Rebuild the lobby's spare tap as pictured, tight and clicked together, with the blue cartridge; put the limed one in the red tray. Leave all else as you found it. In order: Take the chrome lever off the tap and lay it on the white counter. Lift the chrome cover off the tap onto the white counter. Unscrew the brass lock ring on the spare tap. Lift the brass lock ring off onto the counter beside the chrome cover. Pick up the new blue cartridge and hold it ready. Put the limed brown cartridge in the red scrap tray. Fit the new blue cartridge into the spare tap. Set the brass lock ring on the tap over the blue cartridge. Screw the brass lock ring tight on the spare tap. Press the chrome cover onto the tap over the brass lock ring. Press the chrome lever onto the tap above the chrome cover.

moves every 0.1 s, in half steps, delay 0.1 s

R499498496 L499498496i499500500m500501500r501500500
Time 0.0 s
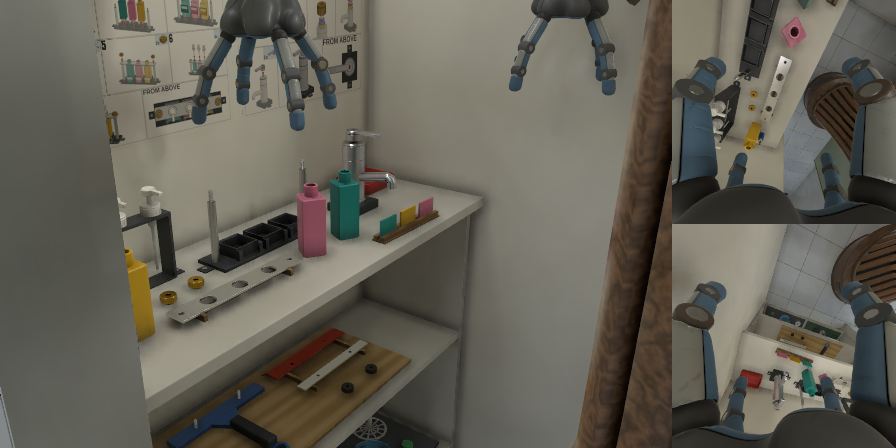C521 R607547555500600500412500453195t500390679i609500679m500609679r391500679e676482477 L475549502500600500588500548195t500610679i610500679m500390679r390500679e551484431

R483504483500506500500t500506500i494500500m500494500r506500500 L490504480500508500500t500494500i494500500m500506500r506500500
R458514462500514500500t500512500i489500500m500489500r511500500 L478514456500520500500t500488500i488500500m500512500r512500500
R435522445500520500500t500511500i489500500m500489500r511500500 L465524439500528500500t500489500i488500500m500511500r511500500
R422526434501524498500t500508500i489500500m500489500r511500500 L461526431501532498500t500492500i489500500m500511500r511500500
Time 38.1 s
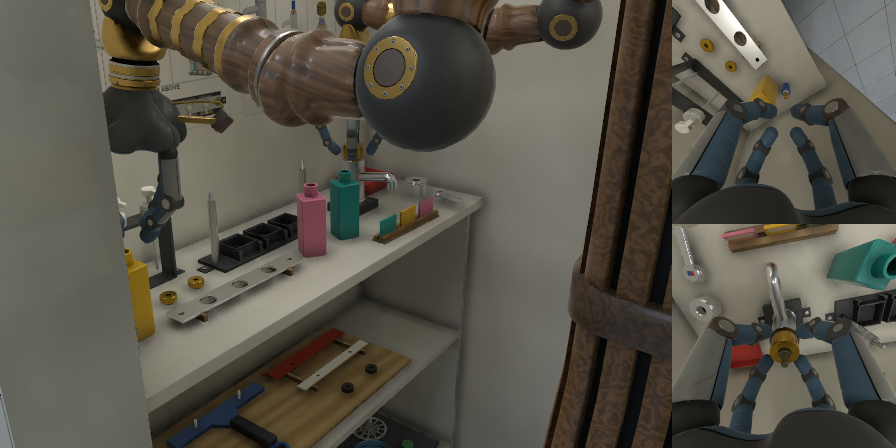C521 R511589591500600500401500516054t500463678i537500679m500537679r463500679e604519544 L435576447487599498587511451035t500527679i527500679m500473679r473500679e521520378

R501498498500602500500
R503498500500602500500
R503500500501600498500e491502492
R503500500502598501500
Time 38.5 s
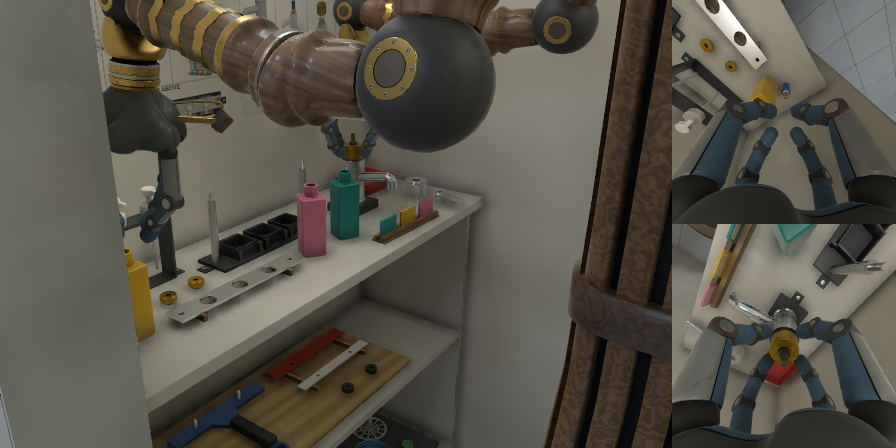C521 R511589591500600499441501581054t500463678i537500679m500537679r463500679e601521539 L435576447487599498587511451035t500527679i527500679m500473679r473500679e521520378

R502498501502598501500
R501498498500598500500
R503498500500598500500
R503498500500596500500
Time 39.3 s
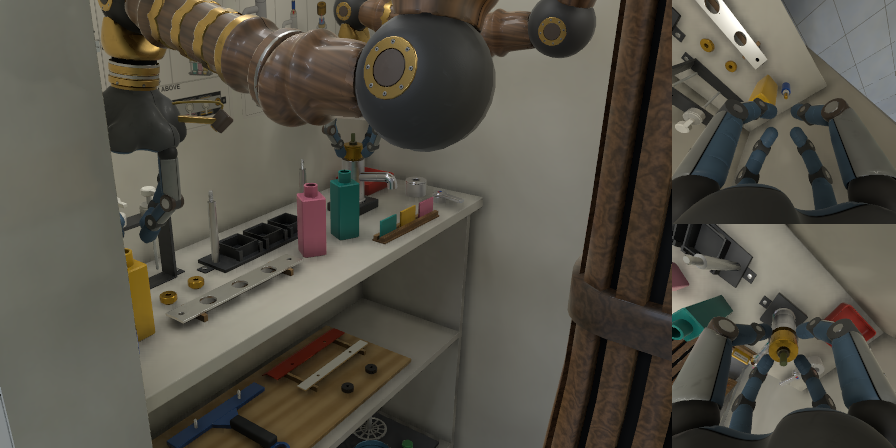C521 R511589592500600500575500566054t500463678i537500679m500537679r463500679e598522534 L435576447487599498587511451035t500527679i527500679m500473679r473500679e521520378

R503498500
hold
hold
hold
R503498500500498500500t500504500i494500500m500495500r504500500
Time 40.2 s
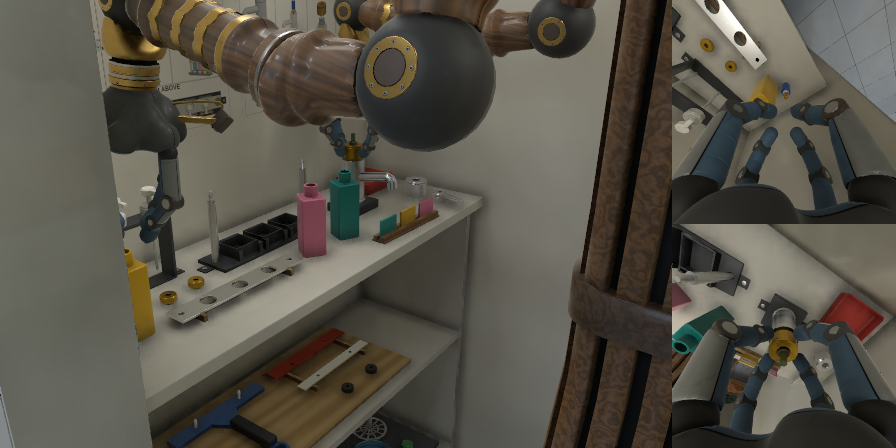C521 R511589591500600500580500560046t500467678i532500679m500533679r467500679e598522534 L435576446487599498587511451035t500527679i527500679m500473679r473500679e521520378

R503498500500492500500t500504500i495500500m500495500r505500500
R503498500500482500500t500499500i498499499m501500500r501500500
R503500500500470500500t500511494i481499490m501483491r518501491
R503500500500450500500t500524487i465499478m501467479r534501479
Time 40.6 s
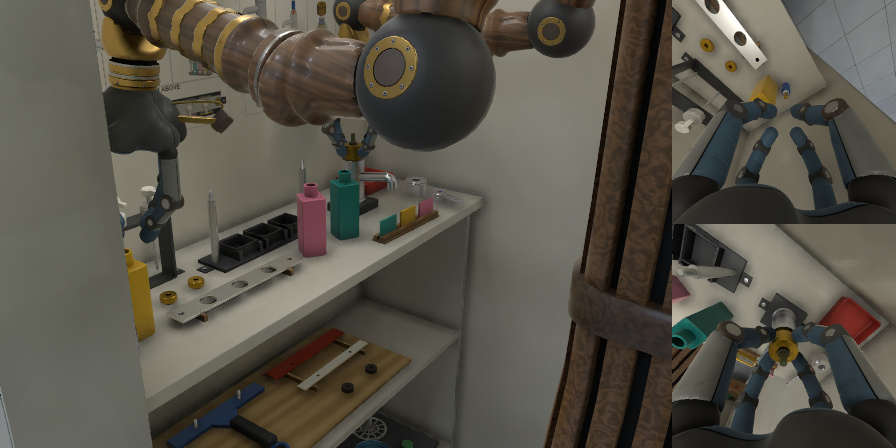C521 R511589591500600500574500567039t500470679i529501680m499529679r470499680e598522534 L435576446487599498587511451035t500527679i527500679m500473679r473500679e521520378

R503498500500432500500t500532480i455499466m500457468r544501467
R503496500500418500500t500530481i455499467m500458470r543501469
R503496500500408500500i456499468e507498519
R504496498500404500500
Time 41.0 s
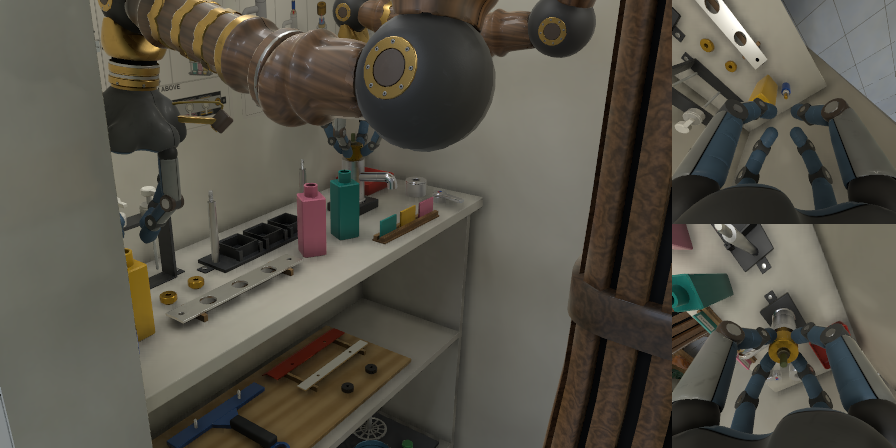C521 R511589591500600500535500594034t500472677i527501678m500526677r473500678e598522535 L435576447487599498587510451035t500527679i527500679m500473679r473500679e521520378

R504496498500402500500
R503496500500402500500
R503496500498402499500e508492525
R503496500498402499500
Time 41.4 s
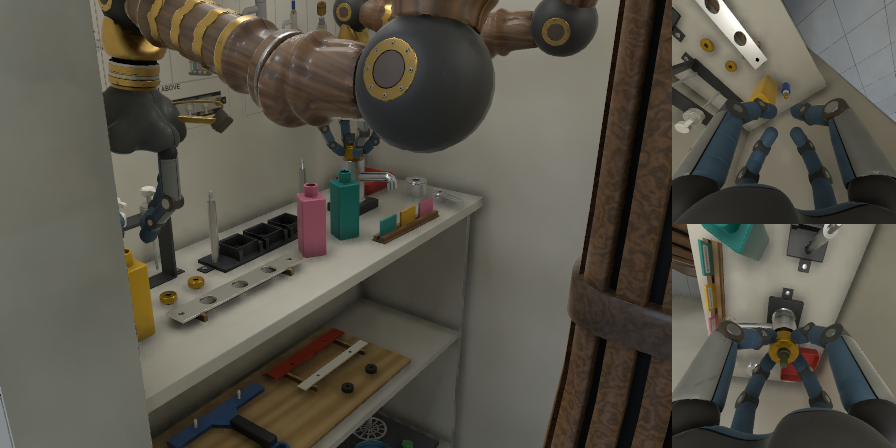C521 R511589591500600500471500596034t500473677i527501678m500527677r473500678e600521537 L435576447487599498587510451035t500527679i527500679m500473679r473500679e521520378

R504496501500400500500
R504496501500398500500e511492528
R504496501500396500500
R504496501500398500500
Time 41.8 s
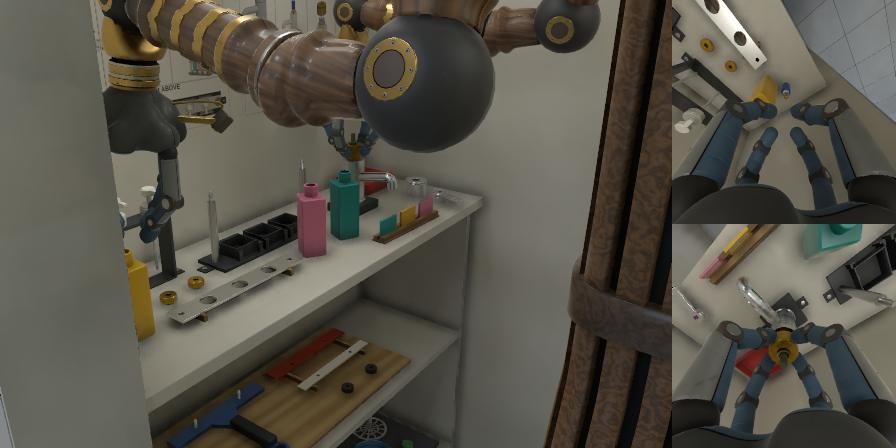C521 R510589591500600500409500542034t500473677i527501678m500527677r473500678e603520542 L435576446487599498587511451035t500527679i527500679m500473679r473500679e521520378

R504496501500398500500e513486537
R504496501500398500500
R504496501500398500500
R504496501500398500500e514478551
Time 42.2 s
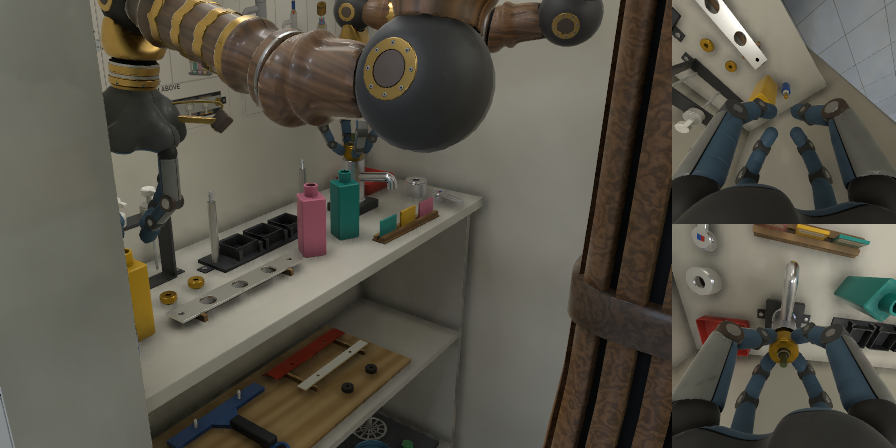C521 R511589591500600500406500466034t500473677i527501678m500527677r473500678e606518548 L435576446487599498587511451035t500527679i527500679m500473679r473500679e521520378

R503496500500396500500
R503496500500396500500
R503496500500400500500
R503496500500430500500
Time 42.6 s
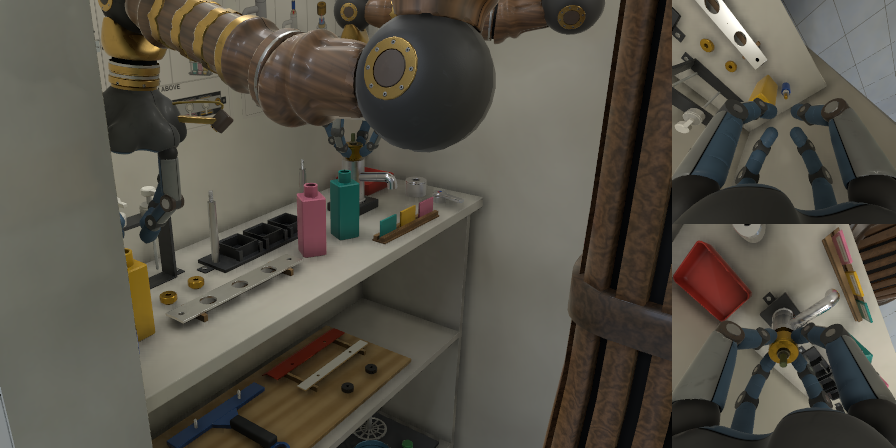C521 R511589591500600500458500409034t500473677i526501678m499527677r473500678e610513558 L435576447487599498587511451035t500527679i527500679m500473679r473500679e521520378

R503496500500470500500
hold
hold
R503496500500504500500t500519489i469498481m501471482r530500482
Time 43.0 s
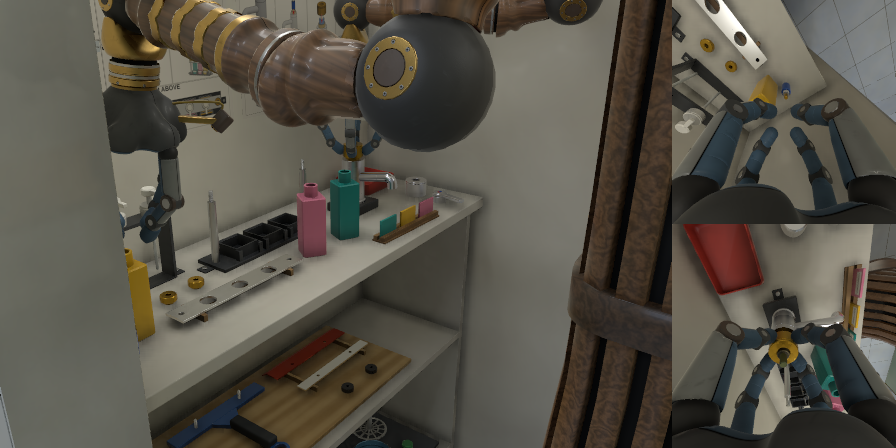C521 R511589591500600500489500401034t500473677i526501678m499527677r472500678e611511563 L435576447487599498587511451035t500527679i527500679m500473679r473500679e521520378

R503496500500506500500t500505498i492500497m500492497r508500497
R503496500502508501500t500499500i501500500m500501500r499500500
R502496501502510501500t500499500m500501500r499500500
R502498501500516500500t500499499i501500499m500501499r499500499
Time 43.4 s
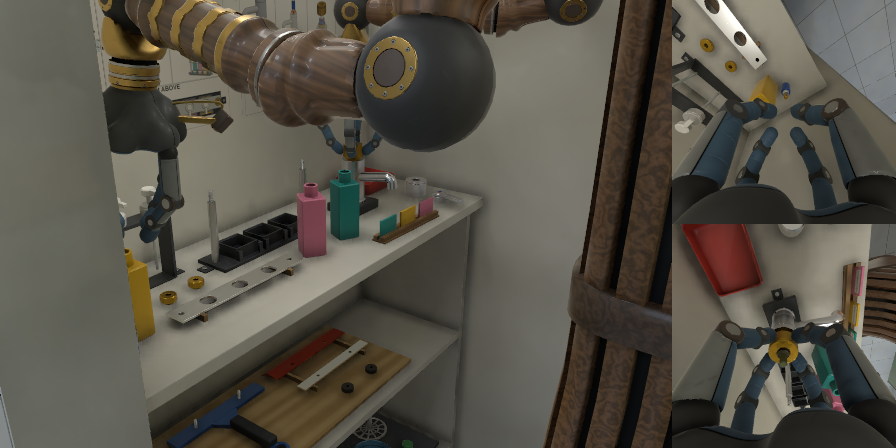C521 R511589591500600500486500401037t500471678i528501679m499528678r471500679e611511563 L435576447487599498587511451035t500527679i527500679m500473679r473500679e521520378

R503498500500526500500t500498499i502500499m500501499r499499499
R501498498500544500500t500494501i507500500m500505500r495499500
R501498498500562500500i508499500m500507500r494500500
R501500498500578500500i506499501m500506501
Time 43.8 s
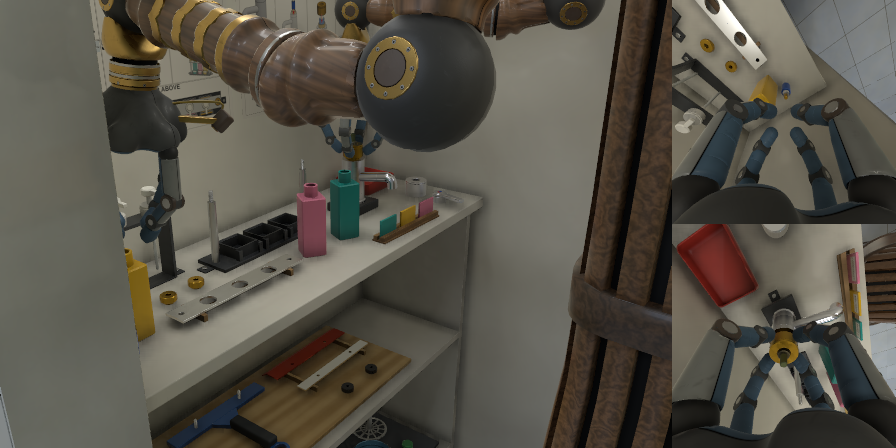C521 R511589591500600500466500406044t500468677i531501678m500532678r468500678e610513559 L435576447487599498587511451035t500527679i527500679m500473679r473500679e521520378

R500500497500592500500t500498501m500503501r498500501e481518463
R500500497501598498500
R501498498501598498500
R504498498500598500500
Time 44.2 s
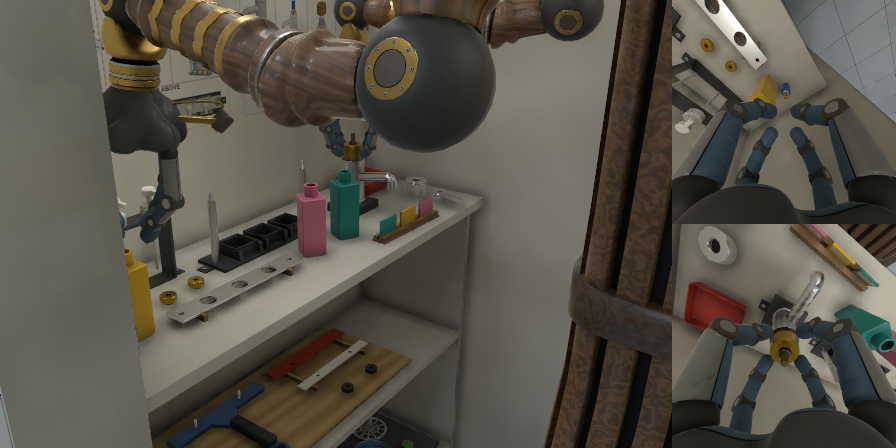C521 R511589591500600500415500447054t500464679i537500679m500537679r463500679e607517551 L435576447487599498587511451035t500527679i527500679m500473679r473500679e521520378

R503498500502598501500
R501500498503598500500e486506480
R501500498501598498500
R503498500500598500500
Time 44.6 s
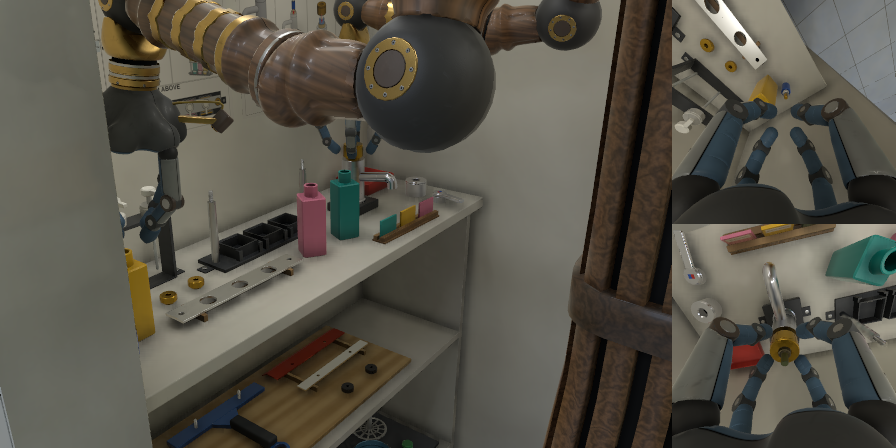C521 R511589591500600500402500519054t500464679i537500679m500537679r463500679e603520543 L435576446487599498587511451035t500527679i527500679m500473679r473500679e521520378

R501498498500596500500
R503498500502598501500
R503500500502598501500
R503498500500598500500e493500496
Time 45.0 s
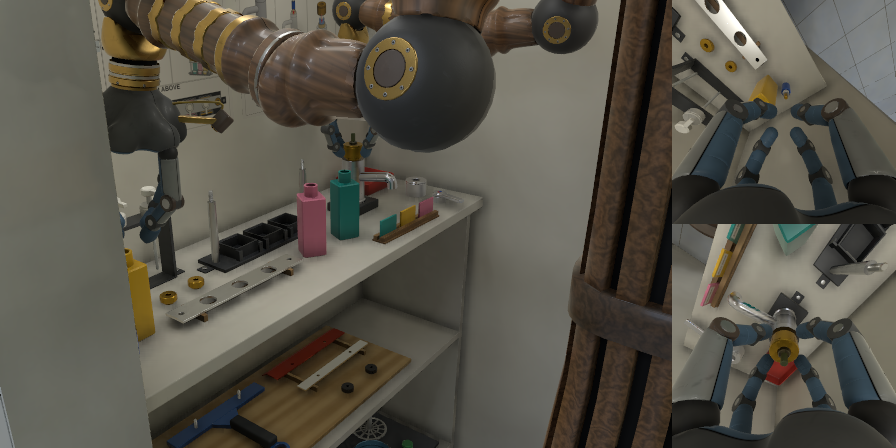C521 R511589591500600500441500581054t500464679i537500679m500537679r463500679e601521538 L435576447487599498587511451035t500527679i527500679m500473679r473500679e521520378

R501498498500598500500
R503498500502598501500
R501500498502598501500
R503498500500598500500
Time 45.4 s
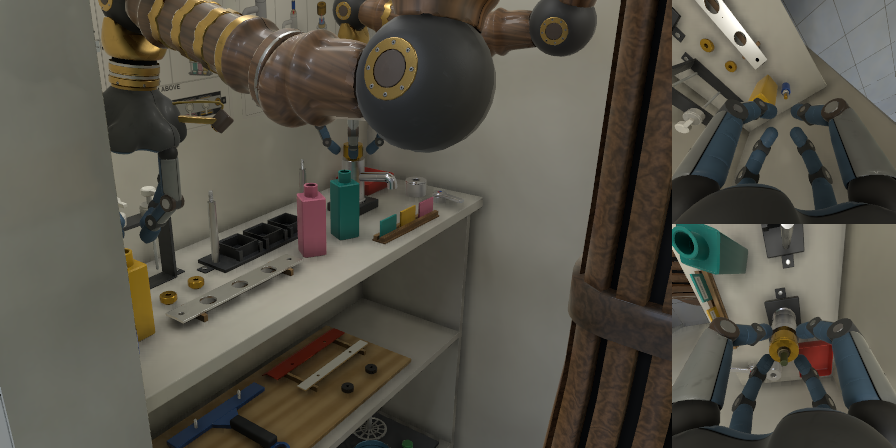C521 R511589591500600500512500599054t500464679i537500679m500537679r463500679e599522536 L435576447487599498587511451035t500527679i527500679m500473679r473500679e521520378

R503498500500598500500
R503500500500598500500
R501500498500590500500e496500499
R501498498502556501500
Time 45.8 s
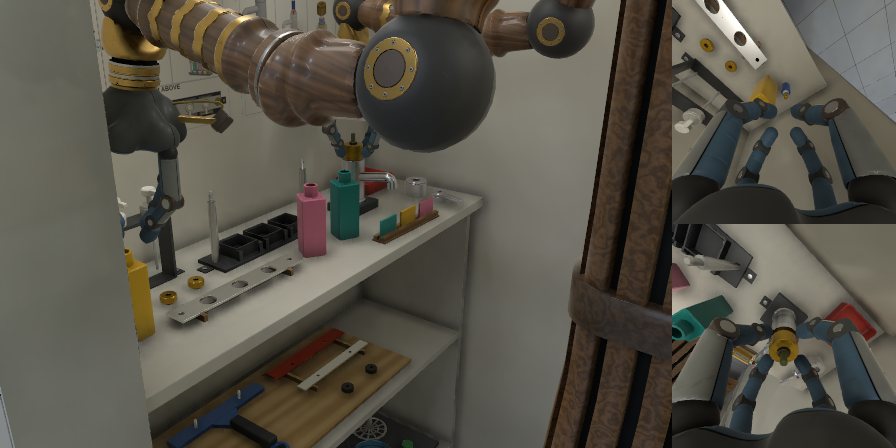C521 R511589591500600499576500565054t500464679i537500679m500537679r463500679e597522534 L435576446487599498587511451035t500527679i527500679m500473679r473500679e521520378

R504498501502520501500
hold
hold
R501498498500496500500t500503500i497500500m500497500r503500500
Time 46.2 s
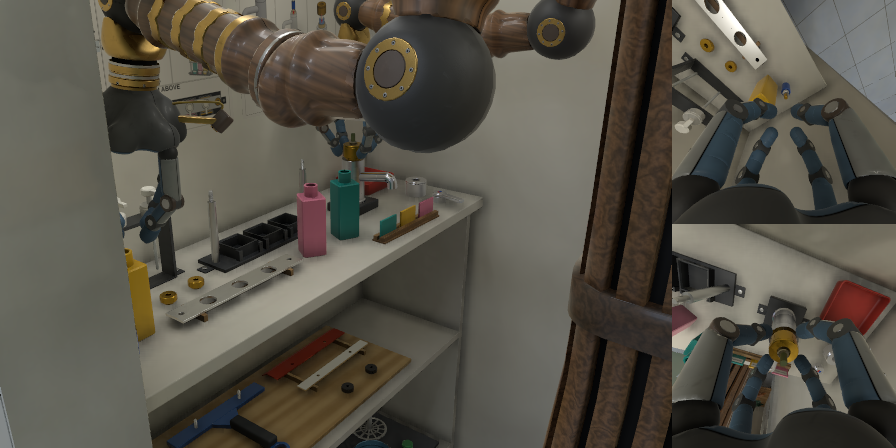C521 R511589591500600500590500543054t500464679i537500679m500537679r463500679e597522533 L435576446487599498587511451035t500527679i527500679m500473679r473500679e521520378

R501498498500494500500t500505500i495500500m500495500r506500500
Rt500505500i495500500m500495500
R503500500500496500500t500505500i495500500m500495500r506500500
R503500500500492500500t500505500i495500500m500495500r506500500
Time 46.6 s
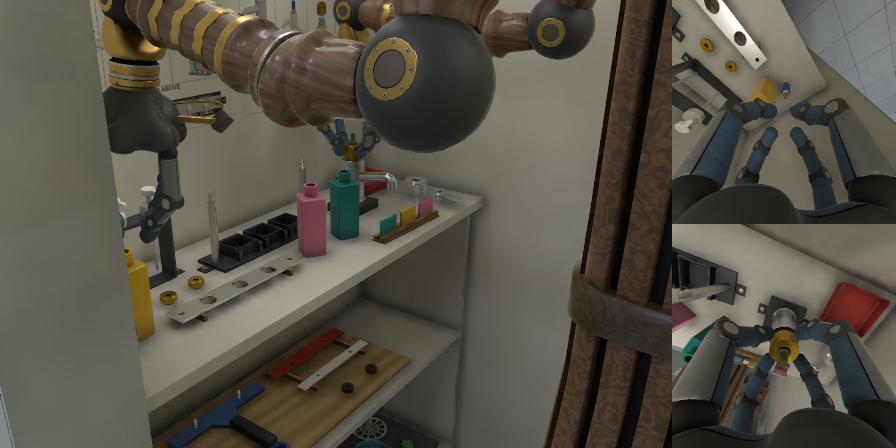C521 R511589591500600500589500546045t500468679i533500679m500533679r468500679e597522533 L435576446487599498587511451035t500527679i527500679m500473679r473500679e521520378

R503498500500490500500t500505500i494500500m500494500r506500500
R503498500500482500500t500500499i497500500m500494500r501500500
R503500500500470500500t500507496i490500495m500490495r511501494
R503500500500452500500t500520489i473499484m501473484r529501483
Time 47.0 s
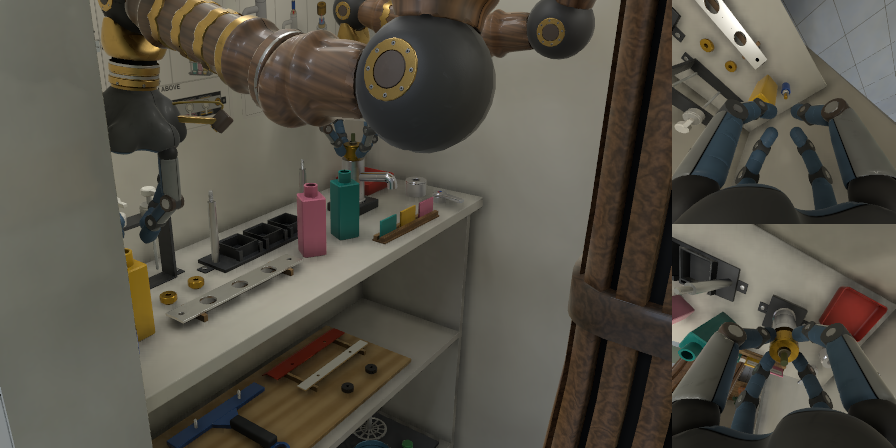C521 R511589591500600500584500554039t500471680i529500680m499529680r471499680e597522533 L435576446487599498587511451035t500527679i527500679m500473679r473500679e521520378

R503498500500434500500t500531481i459499471m501460471r543501470
R503496500500416500500t500533479i456499468m501456468r546501467
R503496500500404500500m501457469e507494519
R503496500500400500500t500532480
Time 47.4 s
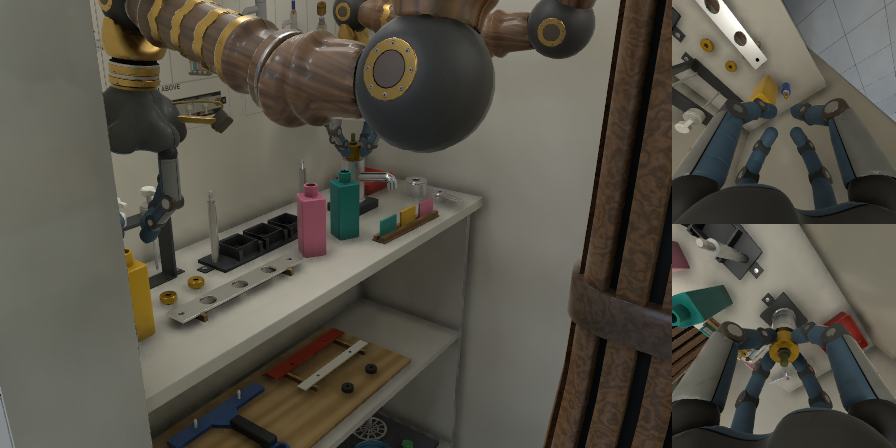C521 R511589591500600500557500582035t500473678i527501678m499527678r473499679e598522534 L435576447487599498587511451035t500527679i527500679m500473679r473500679e521520378

R503496500500400500500
R503496500500400500500
R503496500500400500500
R503496500500400500500e508494525
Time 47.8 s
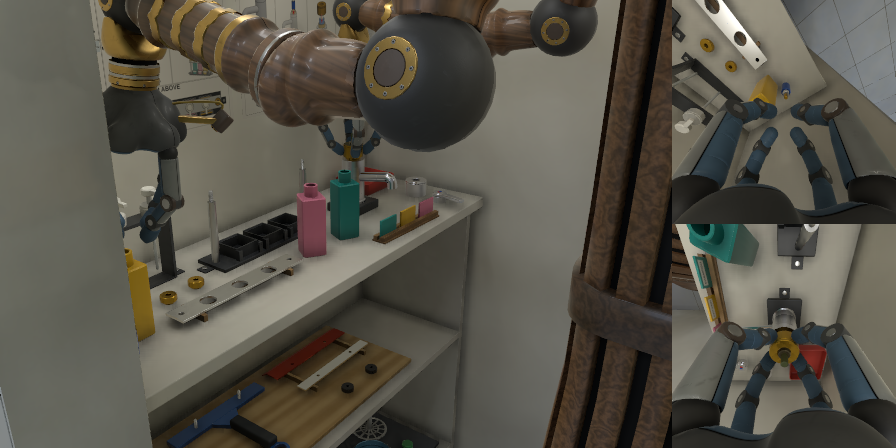C521 R511589591500600500476500597034t500473678i527501678m499527678r473499678e600521537 L435576447487599498587511451035t500527679i527500679m500473679r473500679e521520378

R503496500500400500500
R503496500500400500500
R503496500500400500500
R503496500498400499500e511490533
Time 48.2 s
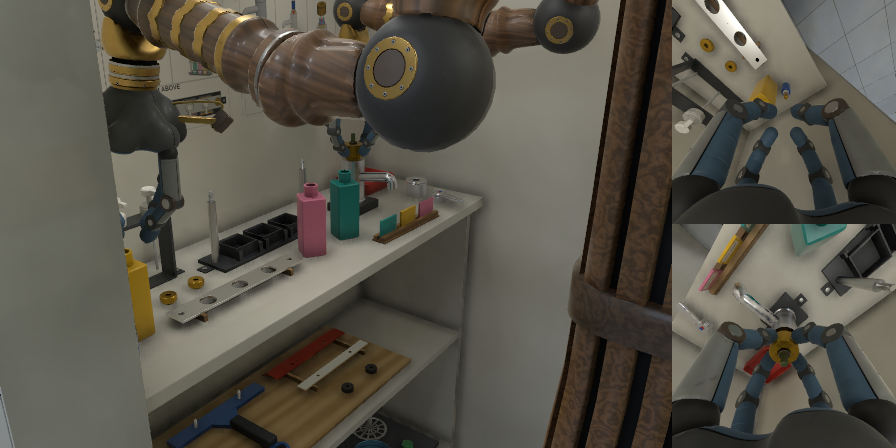C521 R511589591500600501416500554034t500473678i527501678m499527678r473499678e602521540 L435576447487599498587511451035t500527679i527500679m500473679r473500679e521520378

R503496500498400499500i456497468
R503496500500400500500
R503496500500400500500e514486539
R503496500500400500500
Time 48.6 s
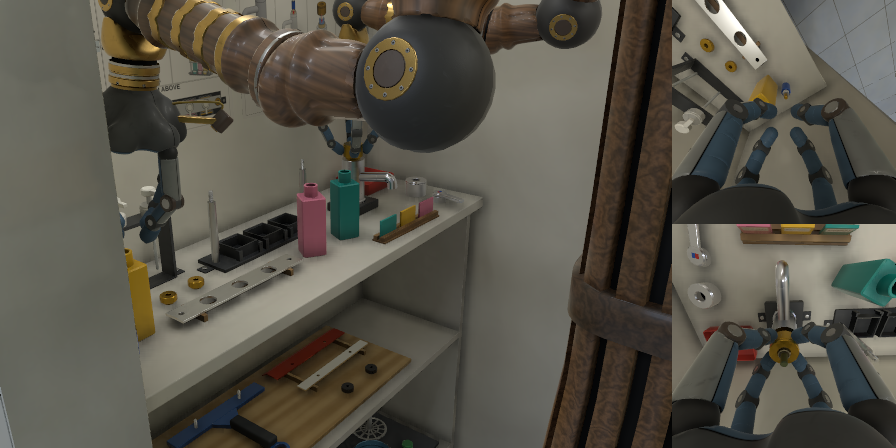C521 R511589591500600500402500481034t500473678i527501678m499527678r473499678e605519546 L435576447487599498587510451035t500527679i527500679m500473679r473500679e521520378

R503496500500400500500
R503496500500400500500e516476553
R503496500498400499500
R503496500498400499500
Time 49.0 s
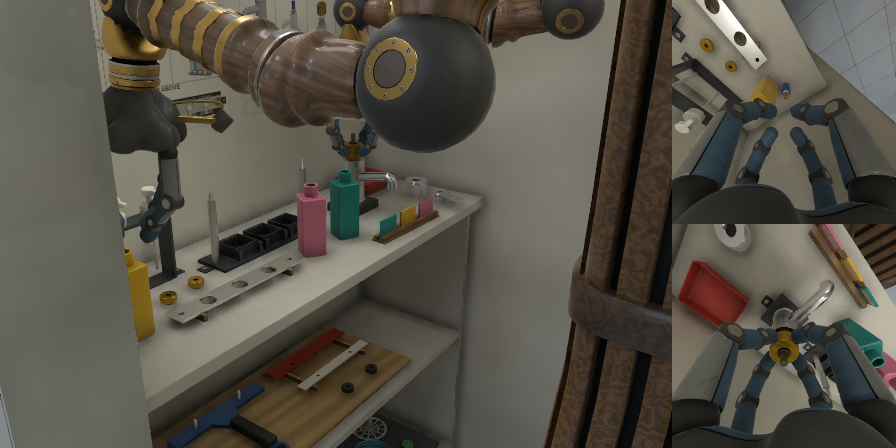C521 R511589591500600501442501419034t500473678i527501678m499527678r473499678e609515555 L435576447487599498587511451035t500527679i527500679m500473679r473500679e521520378

R503496500499408502500
R503496500499442502500
hold
hold
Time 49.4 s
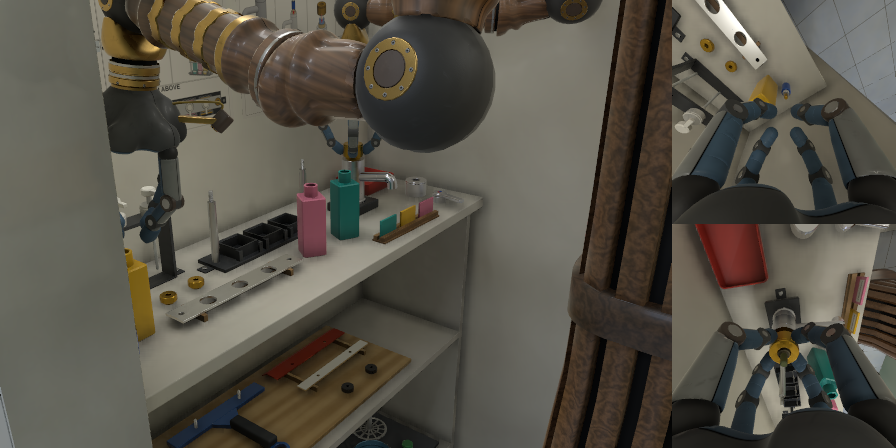C521 R511589591500600500501500400034t500473678i527501678m499527678r473499678e612510565 L435576447487599498587511451035t500527679i527500679m500473679r473500679e521520378

Ri457496469m502457468r545502467
Rt500524486i466497478m502466478r536501477
R503496500500504500500t500509496i487499494m501487494r513500494
R503496500500506500500t500499500i500501500m499500500r500499500
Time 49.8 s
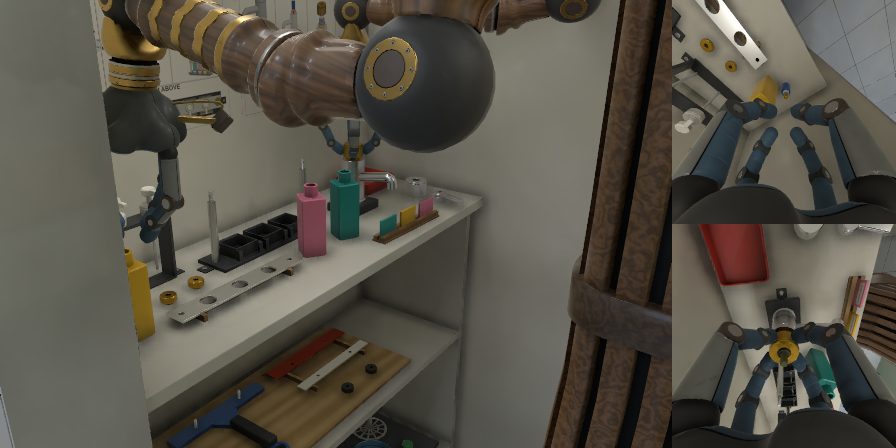C521 R511589591500600500502500400034t500473678i527500678m499527678r473500679e612510565 L435576447487599498587511451035t500527679i527500679m500473679r473500679e521520378

R503496500500508500500t500499500i501500500m500501500r499500500
R503498500500510500500t500499500i501500500m500501500r499500500
R501498498500516500500t500498499i502500499m500501499r499500499
R501498498500526500500t500494499i505500499m500505499r494499499
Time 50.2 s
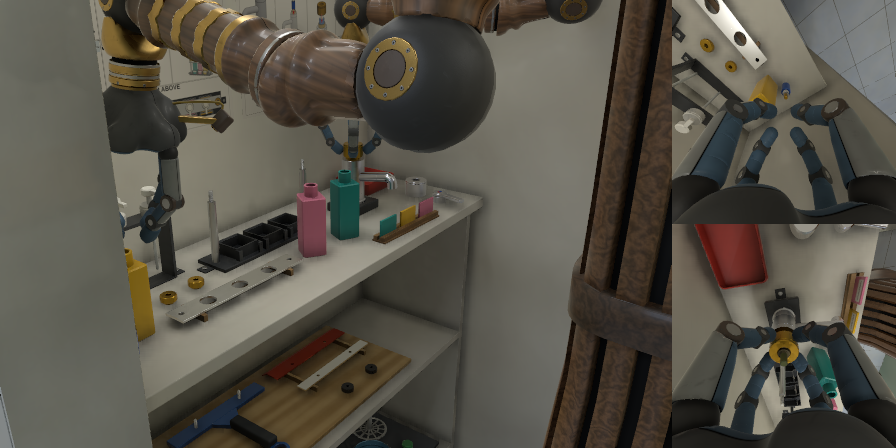C521 R511589591500600500497500400040t500471679i530501679m499530679r470500680e612510564 L435576447487599498587511451035t500527679i527500679m500473679r473500679e521520378

R501498498500544500500t500493500i506500500m500507499r492499499
R501500498501560498500t500495501r494500500
R501500498501580498500i503499501m501503501
R501498498502596501500
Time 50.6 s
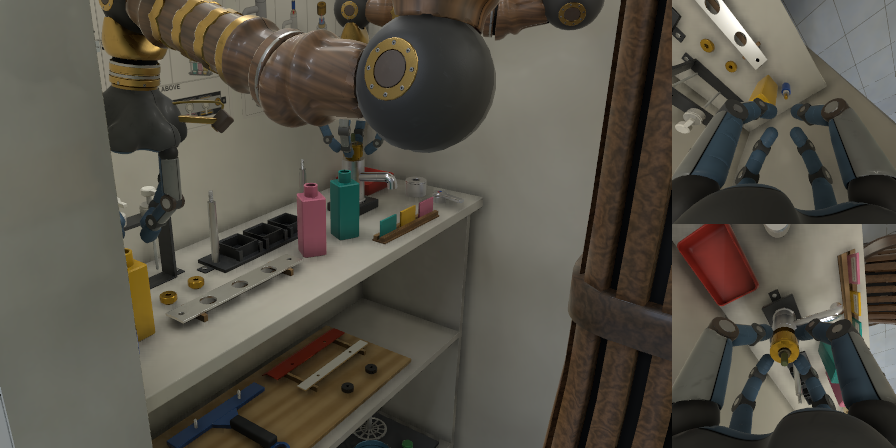C521 R511589592500600500472500404051t500464678i534501678m499535678r464499678e610513559 L435576447487599498587511451035t500527679i527500679m500473679r473500679e521520378

R503498497502604501500r500501500e482520456
R503498497500604500500
R501500498500604500500
R503500500501604498500
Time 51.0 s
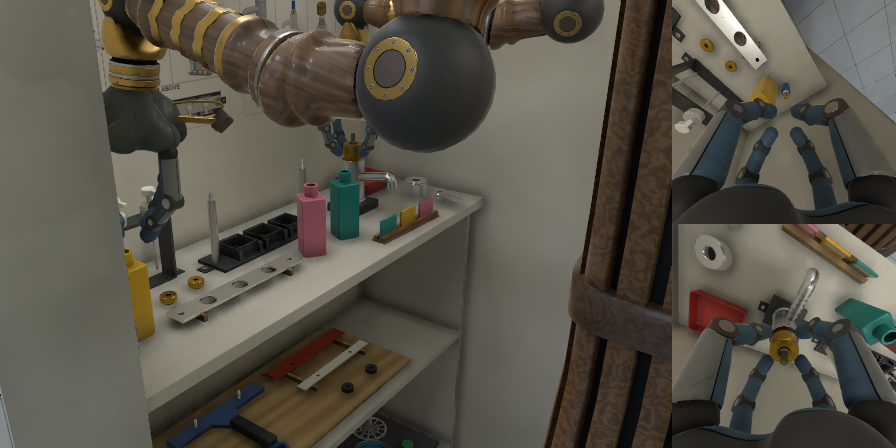C521 R511588591500600500411500455054t500463679i536500679m500537679r463500679e606518549 L435576446487599498587511451035t500527679i527500679m500473679r473500679e521520378

R503500500501604498500
R503498500500604500500e487504481
R501498498500602500500
R503498500502600501500
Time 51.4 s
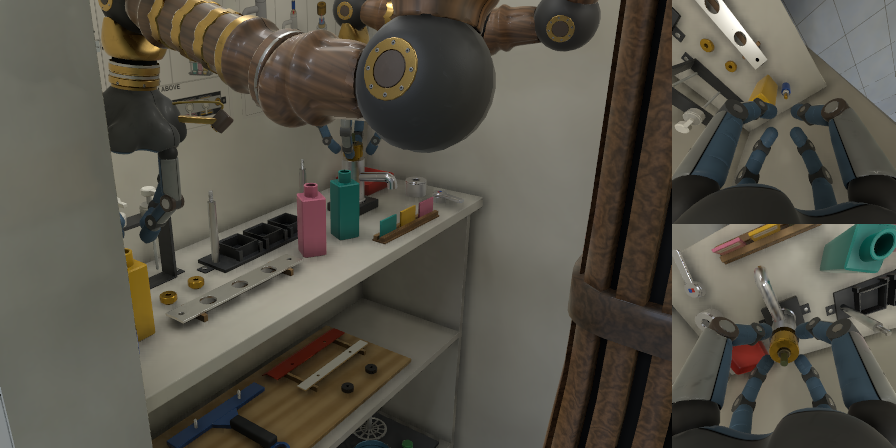C521 R511589591500600500405500532054t500463679i536500679m500537679r463500679e603520542 L435576447487599498587511451035t500527679i527500679m500473679r473500679e521520378

R503500497502600501500
R503498500500600500500
R502498501500598500500
R501500498500598500500e493500496
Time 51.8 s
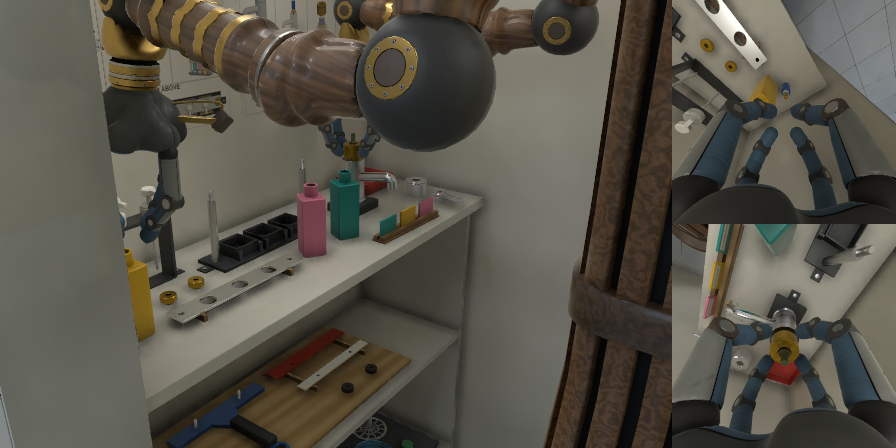C521 R511589591500600500454500589054t500463679i536500679m500537679r463500679e600521537 L435576446487599498587511451035t500527679i527500679m500473679r473500679e521520378

R501500498500600500500
R503498500500600500500
R503498500500598500500
R503498500502598501500
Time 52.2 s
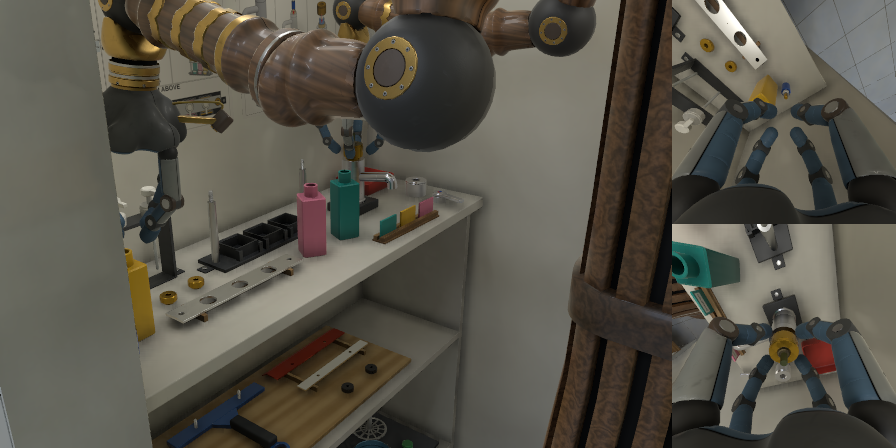C521 R511589591500600499528501596054t500463679i536500679m500537679r463500679e598521535 L435576447487599498587511451035t500527679i527500679m500473679r473500679e521520378

R503498500502576501500
R503500500500536500500
R503498500500510500500
hold
